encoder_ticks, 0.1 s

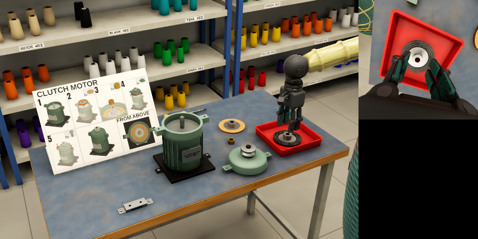R joints 101 75 64 126 84 76 -19, 558 -381 76, 0 0 -100, 94 -34 0, 48. Torso joints 622. Base. Camera -16 837 882, 59 -63 -52, -74 -67 -3
3200,2905,2778,3477,2998,2915,1827,48,622,0,0,2048

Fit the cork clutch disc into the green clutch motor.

3184,2857,2806,3424,3021,2918,1818,48,625,0,0,2048
